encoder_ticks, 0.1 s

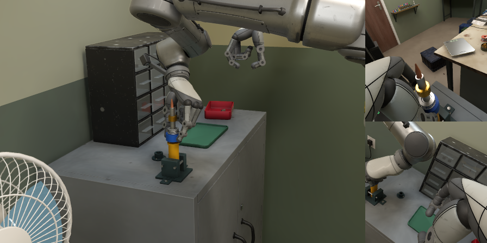R joints 69 66 -49 126 -104 69 -121, 492 -96 1139, -9 22 -97, 93 37 0, 16, tips 16 28 122, 18 74 124, 7 47 80, -11 43 71. L joints 95 36 -99 95 121 -102 -114, 552 169 1009, 9 37 -92, 97 -24 0, 18, tips 15 -27 134, 16 -74 135, 7 -48 68, -11 -47 60. Torso joints 779. Base. Camera -66 1000 1364, 55 -78 -30, -82 -57 -2
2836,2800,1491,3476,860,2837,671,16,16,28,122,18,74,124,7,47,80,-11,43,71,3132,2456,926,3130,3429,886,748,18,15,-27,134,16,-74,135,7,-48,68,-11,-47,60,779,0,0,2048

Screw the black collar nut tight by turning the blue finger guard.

2837,2799,1491,3474,862,2838,671,16,16,28,122,17,73,124,7,47,80,-11,43,71,3193,2451,844,3292,3278,927,567,3,16,-50,128,19,-54,129,7,-48,68,-11,-47,60,778,0,0,2048
